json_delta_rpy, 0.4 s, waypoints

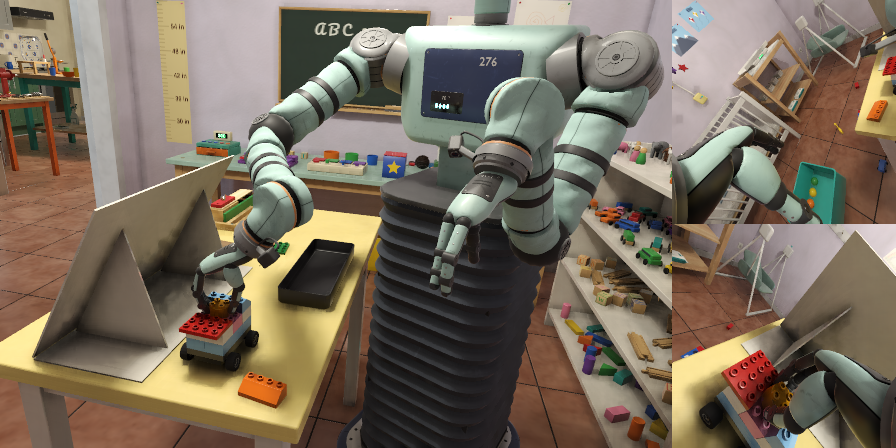R 548 -175 86, 1 -1 -100, 52 -85 1, 24, tips 12 20 104, 20 56 105, 3 57 105. L 471 173 243, 0 0 -100, -100 0 0, 81, tips 13 10 103, 18 -89 104, 3 -90 105. Base. Camera 938 341 457, -75 -57 -33, -61 79 5

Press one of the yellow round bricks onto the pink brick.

{"right": {"position": {"x": -0.5, "y": 0.1, "z": 6.7}, "rotation": {"roll": 0.0, "pitch": 0.0, "yaw": 0.1}, "grip": 0.38, "thumb": {"thumb_x": 0.1, "thumb_y": -4.6, "thumb_z": 0.1}, "index": {"index_x": 0.8, "index_y": 4.7, "index_z": 0.1}, "middle": {"middle_x": -0.1, "middle_y": 4.6, "middle_z": 0.1}}, "left": {"position": {"x": -0.5, "y": -0.2, "z": 0.6}, "rotation": {"roll": 0.1, "pitch": -0.1, "yaw": 0.0}}, "base": {"forward": 0.1, "left": 0.0, "turn_left": 0.0}}
